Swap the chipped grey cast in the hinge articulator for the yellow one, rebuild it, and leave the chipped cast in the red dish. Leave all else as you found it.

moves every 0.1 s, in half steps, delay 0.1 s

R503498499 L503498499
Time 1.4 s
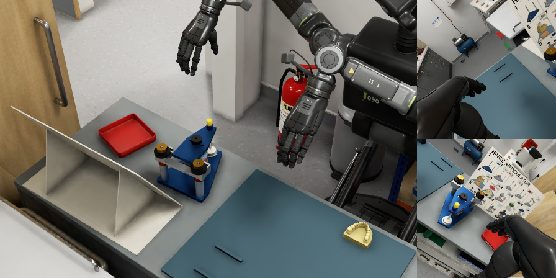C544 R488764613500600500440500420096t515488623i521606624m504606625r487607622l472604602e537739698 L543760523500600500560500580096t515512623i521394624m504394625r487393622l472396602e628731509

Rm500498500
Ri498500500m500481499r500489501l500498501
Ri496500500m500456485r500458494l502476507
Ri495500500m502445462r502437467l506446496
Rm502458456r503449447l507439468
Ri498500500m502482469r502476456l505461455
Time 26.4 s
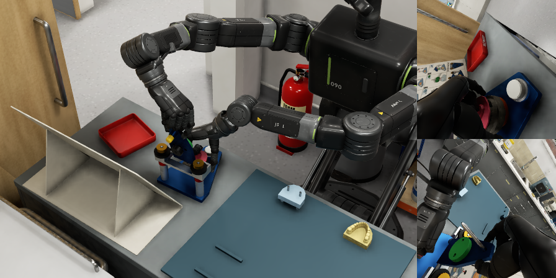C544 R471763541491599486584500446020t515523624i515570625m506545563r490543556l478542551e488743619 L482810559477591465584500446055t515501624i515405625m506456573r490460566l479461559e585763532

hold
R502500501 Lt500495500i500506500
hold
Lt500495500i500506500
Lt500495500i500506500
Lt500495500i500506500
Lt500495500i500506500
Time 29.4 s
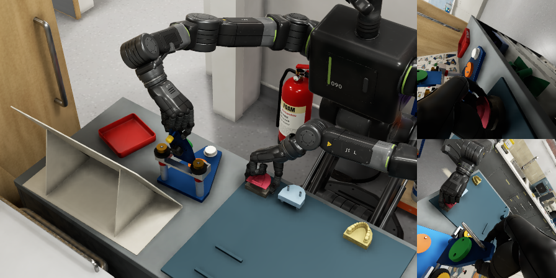C544 R471763541491599486584500446020t515523624i514570625m506545563r490543556l478542551e488743619 L525814541475590465582501443041t515492625i515417625m506455562r490457556l478459551e625765507

L502502501
hold
L502498501
hold
L502498501
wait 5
Li502517498
L502500501t501492500i501508500
L502502501t500501500i499500500
Li500499500
Lt500501500i500498500
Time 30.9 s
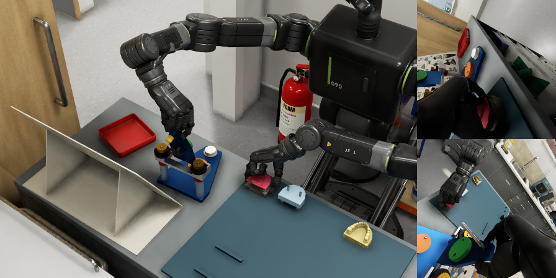C544 R471763541491599486584500446020t515523624i514570625m506545563r490543556l478542551e488743619 L525814541476591465582500443044t514494625i514415625m506455562r490457556l478459551e625765507

L502496501t500502500i500498500
L502488501t500503500i500497500
L506472507t500508500i500491500m500501505r500501502l500501503
L511460514t500506500m500502507r500502506
L521446516500502500500m500502508r500501504l501503504
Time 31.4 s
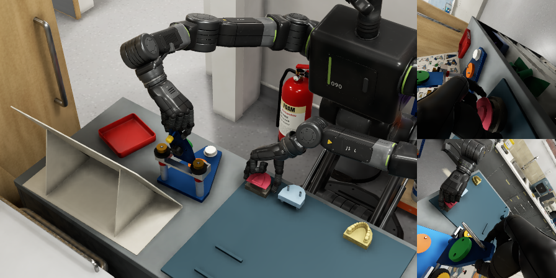C544 R471763541491599486584500446020t515523624i514570625m506545563r490543556l478542551e488743619 L526810543476591465582500443054t514501625i514406626m506456567r490458558l478460553e625763507

L535440511m500500506l501501505
L549442497500506500500m500499505r500502504
L562458479500508500500
L575474459500512500500l500500502e588496488
L584488443500514500500r500500502e604504491
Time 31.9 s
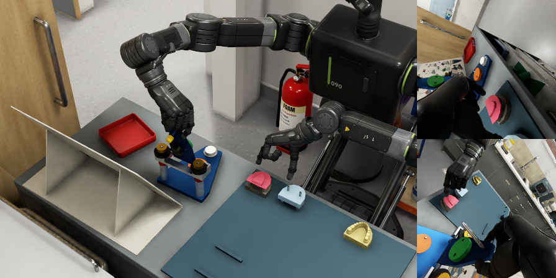C544 R471763541491599486584500446020t515523624i514570625m506545563r490543556l478542551e488743619 L539799540474590467579500438056t515501625i514405625m506456574r490461564l479461558e639758505

L589496436500514500500
L591498433501514498500r500499501
L591500433501516498500r500499501
L591500431501516498500
L591500431500514500500
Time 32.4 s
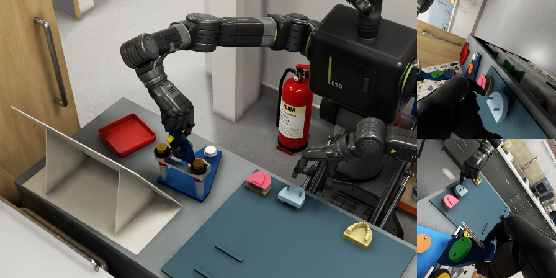C544 R471763541491599486584500446020t515523624i514570625m506545563r490543556l478542551e488743619 L561799523469591471570500429056t515501625i514405625m506456574r490460566l479461559e666763507

Rt502523494 L592500429501514498500
L591500431501516498500e573508528
L588500434501516498500
L579502439498514499500
L569510443499512497500
